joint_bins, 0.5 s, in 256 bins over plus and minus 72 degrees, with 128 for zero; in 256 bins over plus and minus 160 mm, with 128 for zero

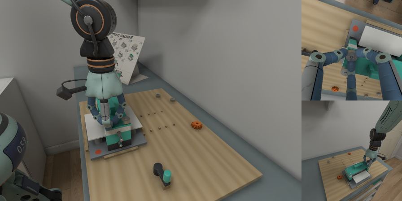R joints 21 17 126 3 32 -100, 354 -140 970, 0 0 -100, 23 97 0, 18, tips 0 -18 145, 15 9 146, -15 7 145. Torso joints 313. Base. Camera 308 -504 1237, 37 79 -49, 91 -41 3

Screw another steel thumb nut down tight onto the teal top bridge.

128 128 128 128 128 233 7 128 128 128 128 128 128 128 128 128 128 128 128 128
